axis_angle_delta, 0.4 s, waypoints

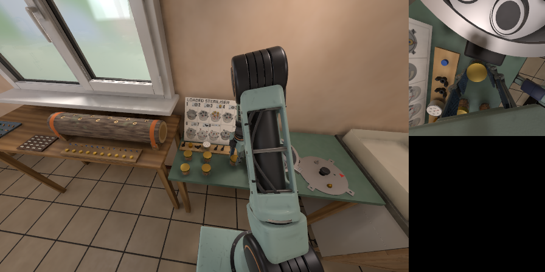R 489 15 59, 0 0 -100, -85 -52 0, 50. Base. Camera 1 144 724, 70 7 -71, 11 -99 0

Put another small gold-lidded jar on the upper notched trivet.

position: 0.4 -1.6 13.2; rotation: 0.01 0.12 0.99 1.1; gripper: 4.1
base: 0.0 0.0 0.0
